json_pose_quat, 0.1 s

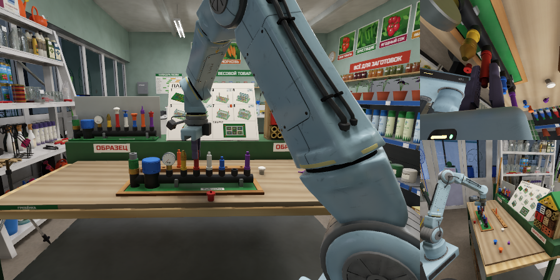R 524 -130 124, -1 0 -100, 49 -87 0, 13. Base. Camera 42 324 288, 67 -72 -18, -73 -69 0
{"arm": {"position": [0.524, -0.130, 0.124], "rotation": [0.001, 0.968, 0.253, -0.003], "gripper": 0.013}, "base": [0.000, 0.000, 0.000]}

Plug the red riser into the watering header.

{"arm": {"gripper": 0.006}}
